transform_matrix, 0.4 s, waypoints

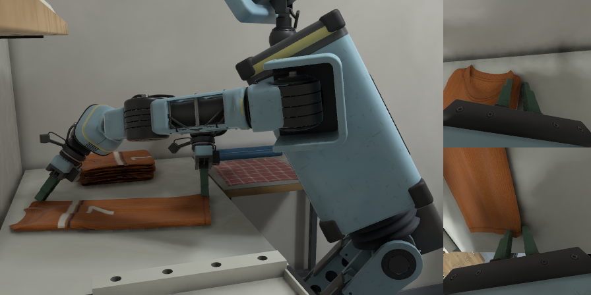R 332 -7 826, -14 41 -90, 28 -86 -43, 22. L 748 126 832, 52 37 -77, 29 -92 -25, 22. Base. Camera -9 1208 1251, 23 -95 -23, -97 -23 -1
right matrix: 0.951 0.277 -0.137 0.332 0.309 -0.860 0.406 -0.007 -0.005 -0.429 -0.903 0.826; gripper: 0.022
left matrix: 0.806 0.287 0.517 0.748 0.091 -0.924 0.371 0.126 0.584 -0.252 -0.771 0.832; gripper: 0.022
base: 0.000 0.000 0.000

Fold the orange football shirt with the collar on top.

right matrix: 0.951 0.277 -0.138 0.334 0.309 -0.860 0.405 -0.017 -0.007 -0.428 -0.904 0.829; gripper: 0.028
left matrix: 0.806 0.287 0.518 0.752 0.091 -0.924 0.371 0.115 0.586 -0.252 -0.770 0.834; gripper: 0.029
